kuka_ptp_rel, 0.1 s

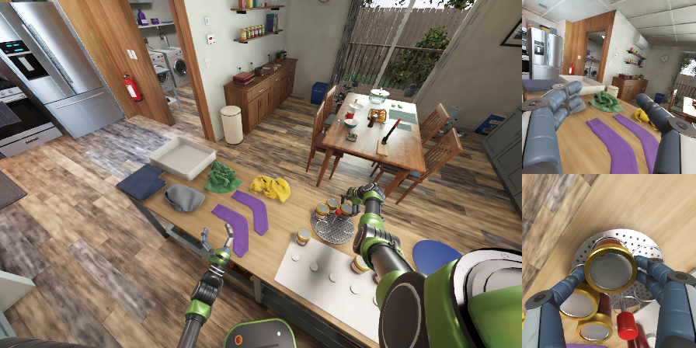R joints 38 39 40 35 -55 118, 620 -570 972, -1 0 -100, -98 -18 1, 64, tips 0 -39 145, 12 42 147, -12 42 147. L joints -12 -24 96 144 -36 -57, 498 144 1113, 98 15 17, 13 -99 11, 76, tips 0 47 145, 12 -46 147, -12 -47 147. Torso joints 826. Base. Camera 114 -11 1834, 70 -8 -71, -11 -99 0

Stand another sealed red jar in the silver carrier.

R: PTP_REL {A1 0.00, A2 -0.14, A3 0.57, A4 -0.17, A5 -0.36, A6 0.31}
R: GRIP(50.8)
R: SET_thumb({thumb_x 0.0, thumb_y -5.5, thumb_z 0.5})
R: SET_index({index_x 0.0, index_y 5.0, index_z 0.5})
R: SET_middle({middle_x 0.0, middle_y 5.1, middle_z 0.5})
